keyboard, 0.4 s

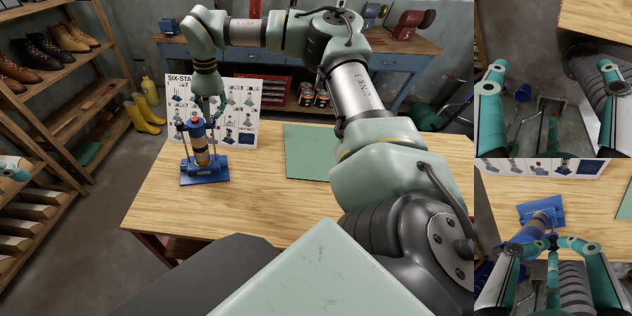R -82 371 512, 0 100 0, 82 1 -57, 15, tips 0 -14 145, 15 7 146, -14 8 146. L -412 246 137, 0 100 0, 82 0 57, 142, tips 0 82 147, 71 -41 147, -71 -41 147. Base. Head -35 48. Camera 641, 0 74 67, 100 0 0

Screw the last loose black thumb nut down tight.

R> r1 e49 x15 thumb 0 4 -2 index -5 -2 -3 middle 4 -2 -3
